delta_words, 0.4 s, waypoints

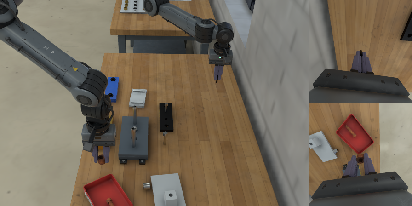R -150 796 735, 0 100 0, -100 0 -2, 23. L 295 821 1247, 0 100 0, -99 0 10, 5. Base. Camera 963, 1 62 79, 100 -2 0

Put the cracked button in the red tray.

R left 6 down 55 near 15 tipaway 0 close 23 L right 0 close 5 B500500500
